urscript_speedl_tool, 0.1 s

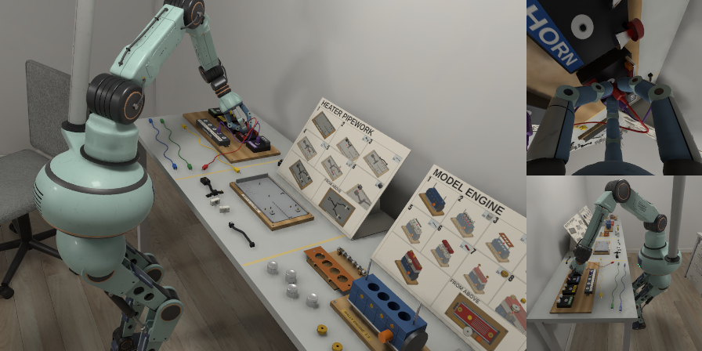R 1 752 1725, 58 77 -26, 74 -63 -24, 13, tips 0 -11 143, 15 6 146, -16 6 146. Base. Camera 807, 5 48 87, 100 -9 0

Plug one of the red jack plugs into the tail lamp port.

speedl(in_tool([0.000, 0.000, 0.000, 0.00, 0.00, 0.00]), a=5)
rq_move(216)
set_thumb([0.000, 0.000, 0.000])
set_index([0.000, 0.000, 0.000])
set_middle([0.018, 0.006, 0.009])
set_base([0.000, 0.000, 0.00])
